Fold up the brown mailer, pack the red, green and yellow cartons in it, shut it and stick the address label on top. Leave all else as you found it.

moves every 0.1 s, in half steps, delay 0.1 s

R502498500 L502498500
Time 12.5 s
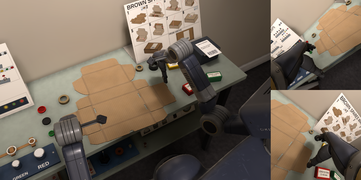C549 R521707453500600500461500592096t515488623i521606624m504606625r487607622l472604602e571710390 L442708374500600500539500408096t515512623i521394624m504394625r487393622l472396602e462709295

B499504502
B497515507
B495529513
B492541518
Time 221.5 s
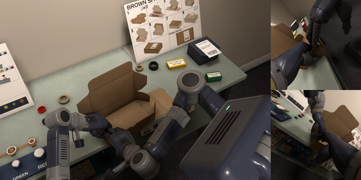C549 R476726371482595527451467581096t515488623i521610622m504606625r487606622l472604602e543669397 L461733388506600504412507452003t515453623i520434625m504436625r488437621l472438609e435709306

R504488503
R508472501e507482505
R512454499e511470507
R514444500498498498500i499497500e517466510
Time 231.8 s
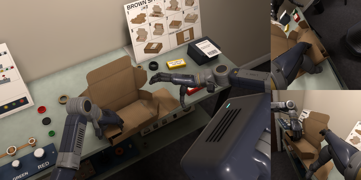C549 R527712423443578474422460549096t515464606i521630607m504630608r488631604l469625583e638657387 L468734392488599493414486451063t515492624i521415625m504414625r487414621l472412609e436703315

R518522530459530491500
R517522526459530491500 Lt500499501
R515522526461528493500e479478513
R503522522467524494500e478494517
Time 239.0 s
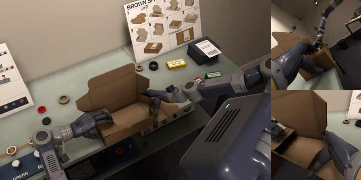C549 R502733421438567460446500584096t509467609i521628609m504619617r487619614l472616593e613660404 L464726393562571533437570467070t515499624i521414625m504414625r487413621l473412609e446722303

Rt506506505 L506506497495502509500i500505500m500505500r500505500l500505500
Rt505505504 L508506499492502517500i500505500m500505500r500505500l500505500
Rt505504503 L506506499492502517500i500505500m500505500r500505500l499505500
L504506500490502517500i500505500m500505500r500505500l499505500
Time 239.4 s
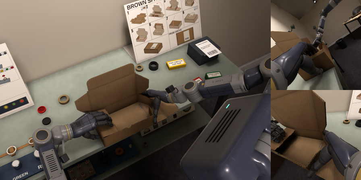C549 R502733420438567460446500584096t510468610i521628609m504619617r487619614l472616593e613660404 L464727393557577529431564466064t514499624i521420625m504420625r487419622l473418609e444720304

L504506500490502517500i500499500m500505500r500505500l500505500
Rt503503502 L504506498492502515500i500498500m500505500r500505500l500505500
Rt502503502 L502506498494502515500t501496501i500501500m500499500r500505500l500504500
L500504498492500517500t501490501i500505500m500499500
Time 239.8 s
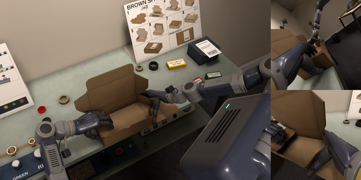C549 R501733420437567460446500584096t511468610i521627609m504620617r487619614l472616593e613660404 L464729392547585523423552463060t514498624i521420625m504425625r487425622l473424609e441717305

Ri501499501m500497502l500500501 L500504498492500517500t500490501i500506500m500499500
Rt501503502 L502504498492502517500m500502500
L502504498490502519500t501493500i500503500m500503500l500502500
Rt501503503i500498501 L502502498491502521500t501493500i500503500r500501500
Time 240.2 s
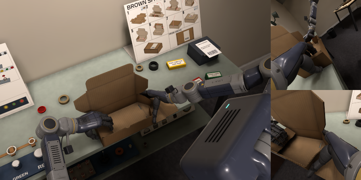C549 R501733420437567460447500585096t511468610i521627609m505619618r487619614l472615594e613660404 L463730392535592516417539461051t514492625i521426625m504425625r487428622l472426609e439714306

Rm500497501l499500500 L500502498491502521500t501493499i500504499m500503499l500503500e487478508
Rt501503503m500496501 L500502496492502519500t500492499i500505499m500504500l500504500
Rt501504502 L500502496492502519500t500491499i500507499m500505500r500501500l500505500
Ri501498501m500495501l500501499 L500502496492502517500t500491499i500507499m500505500l500504500
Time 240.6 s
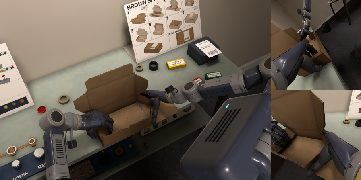C549 R501732420437567460447500585096t511470612i521626610m505619618r487619614l472614596e613660404 L462731392522597510412524460043t515487624i521429625m504428625r487429621l473429609e437711307

Rt500502501i501497502m500493502 L498500496494502515500t501490499i500507499m500505499r500501500l500504500
L498500496495502511500t502488498i500507499m500505499r500501500l500504500
Rt500502502m499492503 L498500496497500508500t502488498i500507499m500505499r500501500l500504500
Rt500503502i500497502m499492503 L498498496499500506500t501488498i500507499m500504500r500502500l500504500
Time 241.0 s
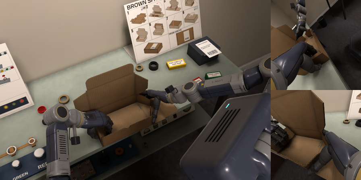C549 R501732420437567460447500585096t510472613i522625610m505620618r487619614l472613596e613660404 L461732391510599504409511460029t515480624i521436624m505435624r488430621l473435609e436708309

L498496496499502504500t501489499i500506499m500503500l500503500
Rt501504502i500496502m499491502r500499500 L498498496t501490499i500506499m500503500l500503500
L498500498498500502500t501490499i500506499m500504500r500502500l500503500
Rt500505502i500495503m499490502 Lt501490498i499507499l500503500
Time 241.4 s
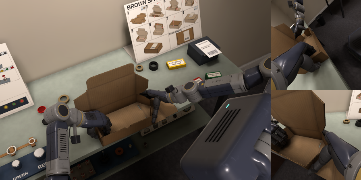C549 R501732420437567460447501585096t510472614i522624611m505620618r487618614l472613596e613660404 L460732390507600503409508460020t515475624i521440624m505440624r488432621l473439609e435707310

L500500496t502490498i499507499m500504500l500504500
Lt502489498i499507499m500504500r500501500l500504500
Rt506513506i499495503m499493502r500501500l499499500 L502502498t502488498r500501500
Rt507513506m499495502 L502504498t502488497i500505498m500503499l500503500
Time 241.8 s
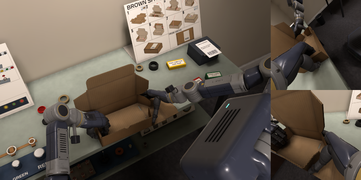C549 R501732421437567460447500585096t508475615i521620613m505614619r487618614l472613596e613660404 L460732390507600503409507460013t515472624i520445624m505444624r488433621l473444609e435707309

Ri499497502l499499501 L502504500t502487497i500506498m500503499r500501500l500503500
Rt506511505i500497502m500496502r500499500 Li500505499m500503500r500501500l500503500
Rt506510504i500497502m500499500l500503497 Lr500501500
Rt505509504i500497502 Lr500501500
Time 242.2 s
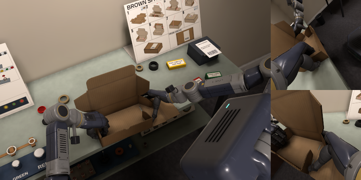C549 R502732421437567460447500585096t510484619i521616616m504610621r487618614l472611598e613660404 L459733390507600503409507460008t515470623i520448624m505447624r488435621l473447609e435707309

Rt504507503i500497502m500501500r500501500 Lt502488497i500505499m500504499r500501500
Lr500501500l500502499
Rt502505501i500498501 L502500498i500506498r500501500
Rt502485495i501502501m500505499r500498502 Lt502488497m500504498r500501500
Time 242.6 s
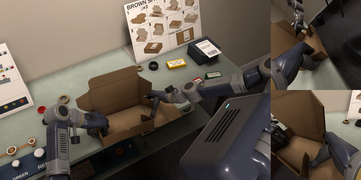C549 R501732420437567460447500585096t513491622i520613618m504611621r487619614l473610598e613660404 L460733390507600503408507460005t515469624i521449625m504448624r488436621l473447609e435707309

Rt502481493 Lr500501500
Rt502480492r500498502 Lt503478493i499509496m500506497r500502499l501501500
Rt502489494 Lt505467485i498515493m500509495r500504499l501502499
Rt503494496 Lt505466485m501510495l501503499
